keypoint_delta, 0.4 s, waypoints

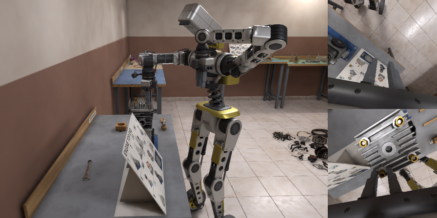R -81 380 1275, 0 100 1, 23 -1 97, 22. L 167 250 1107, 0 100 0, 50 0 -87, 24. Base. Camera 1431, 0 32 95, 100 0 0

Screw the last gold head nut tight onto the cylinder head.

R500500500538500509463500490 L500500500 B500500500
